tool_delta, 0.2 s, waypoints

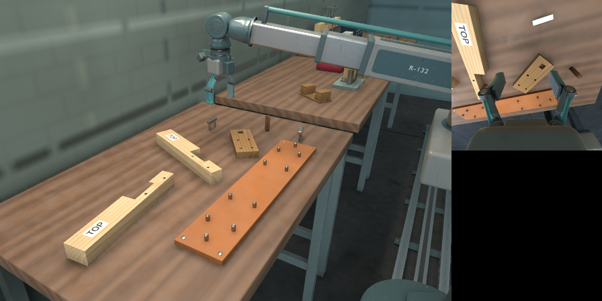R -16 374 1096, 0 100 0, 70 -1 71, 81. Camera 522, 0 46 89, 100 0 0

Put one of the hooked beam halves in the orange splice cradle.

R494435523501500506500
